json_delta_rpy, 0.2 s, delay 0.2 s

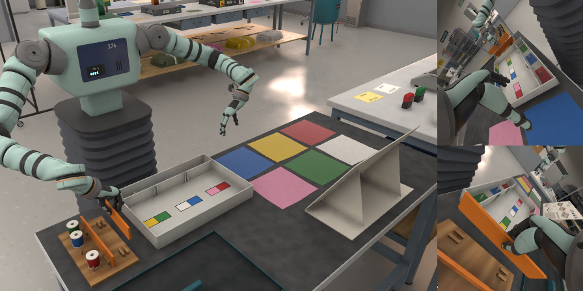R 457 -217 118, 0 -1 -100, 1 100 -1, 0, tips 13 34 104, 17 46 105, 4 47 105. L 380 337 190, 0 0 -100, -22 98 0, 81, tips 13 10 103, 18 -89 104, 3 -89 105. Base. Camera 1342 -539 856, -66 56 -50, 65 76 0

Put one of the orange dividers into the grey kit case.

{"right": {"position": {"x": 0.9, "y": 29.0, "z": 0.3}}}
